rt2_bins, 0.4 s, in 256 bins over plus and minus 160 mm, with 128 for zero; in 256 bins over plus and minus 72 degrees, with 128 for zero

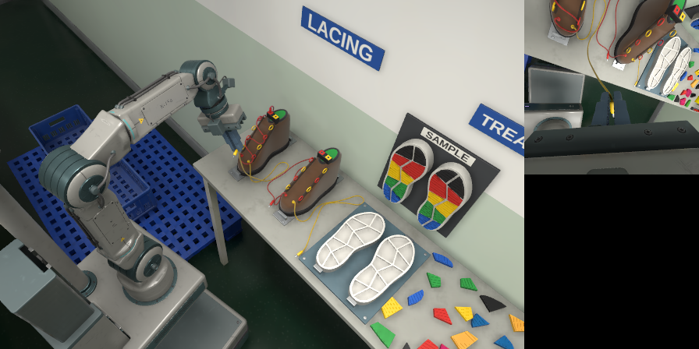R 410 -82 270, 8 -38 -92, 30 -87 38, 7. Camera -97 -545 1034, 49 36 -79, 59 -80 0

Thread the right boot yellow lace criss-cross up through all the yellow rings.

0 127 166 207 127 101 126 255
